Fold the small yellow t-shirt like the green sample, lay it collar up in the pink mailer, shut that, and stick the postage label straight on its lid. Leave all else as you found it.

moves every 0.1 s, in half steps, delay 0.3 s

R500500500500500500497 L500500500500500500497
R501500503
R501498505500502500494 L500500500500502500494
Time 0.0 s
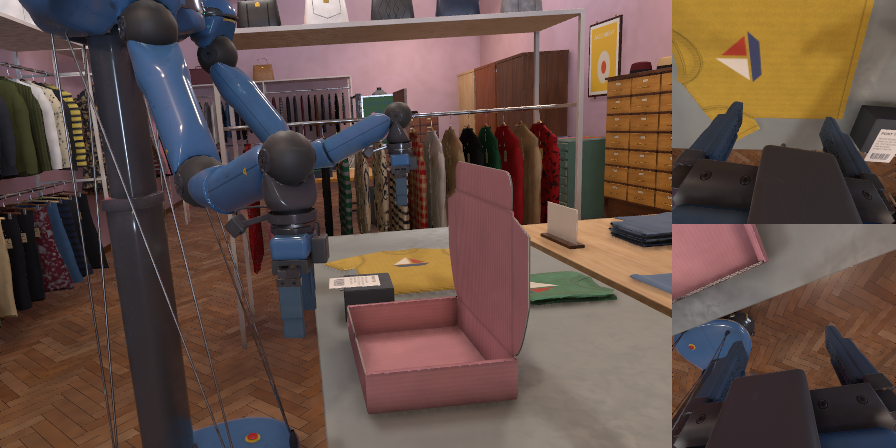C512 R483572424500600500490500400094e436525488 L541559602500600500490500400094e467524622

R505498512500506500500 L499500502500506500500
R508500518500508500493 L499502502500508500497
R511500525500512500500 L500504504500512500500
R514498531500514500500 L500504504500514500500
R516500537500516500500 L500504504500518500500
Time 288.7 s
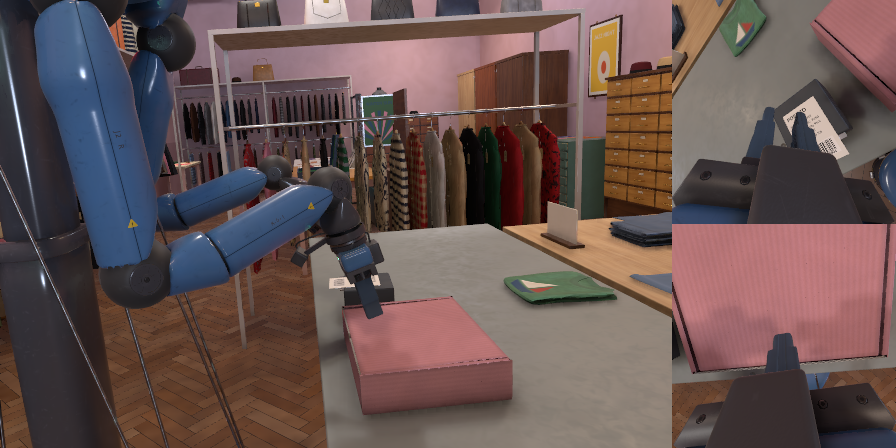C512 R512585461527596504515500401000e431548416 L507567528573568506451559436024e386543518

R550472466502504501500 L501502498473478487500
R553472464502504501500 L501500498473480487500
R554472462502502501500 L502502501472480488500
R556472463502502501500 L503502499470480487500
R556474463503502502500 L503502499470480487500
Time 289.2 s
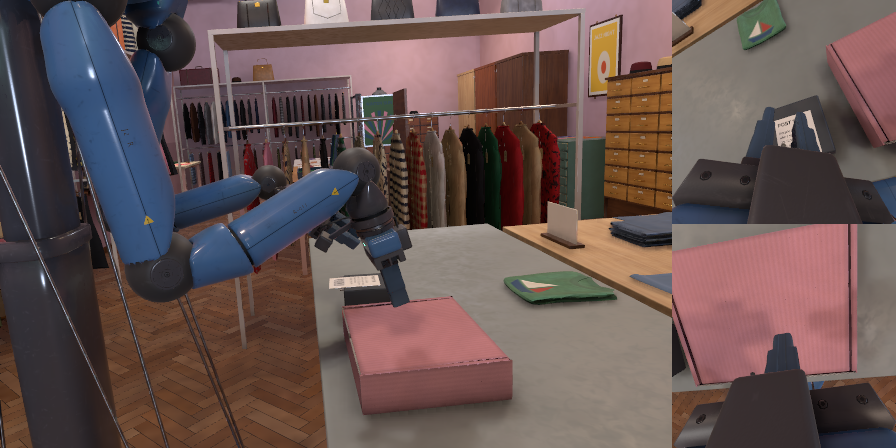C512 R523578453526596506512502401000e439547419 L508567528580560507473545415024e382541518

R553474464503504502500 L501502498470480487500
R551476465 L500502500470482487500
R547478467502502501500 L502502501471482486500
R542480471502502501500 L502500501470482485500
R535484476502502501500 L501502498469484486500
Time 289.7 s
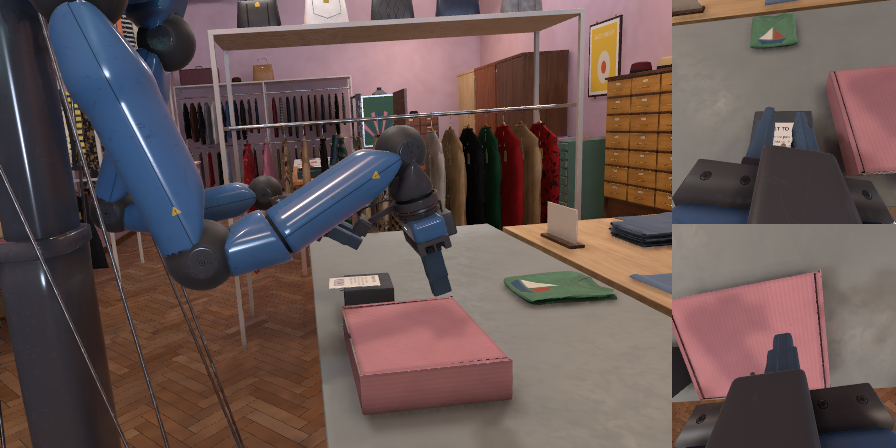C512 R540570442525597508510506401000e455543420 L509568528586551507497518402024e378539517

R528488479 L502502501468484488500
R521490484 L502502501469486486500
R512494491 L502502501469486486500
R506496497 L500502500467486485500
L501502498467486485500
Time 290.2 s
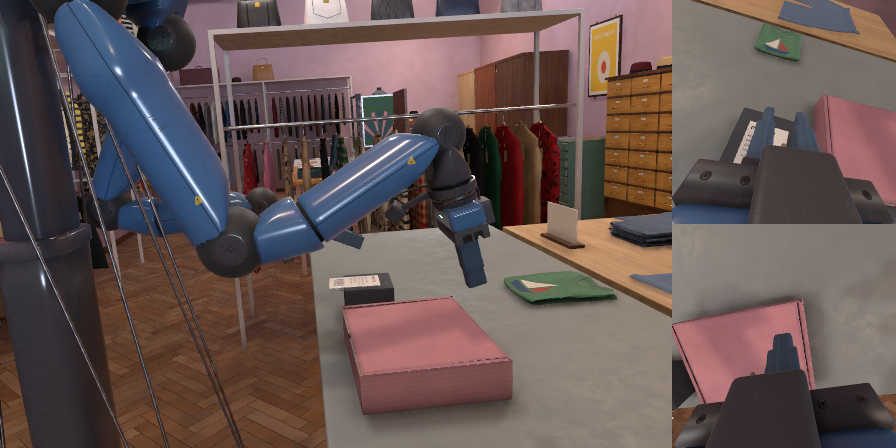C512 R550566435524597509508507401000e463540419 L509569528590542507513491401024e376538517

R500500500500502500500 L503500499468488488500
L503502499468490488500
L502502501467490485500
L502502501469490486500
L502500501468490488500
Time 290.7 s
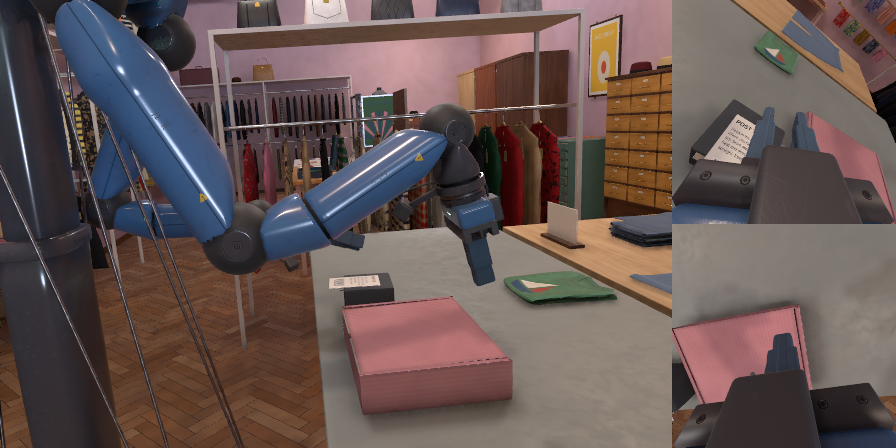C512 R552565434524597509508507401000e465539419 L510569528594532508521459411024e375538517

L501502498468492488500
L501502498469492486500
L502502501468492488500
L502500501468494488500
L503502499469494486500
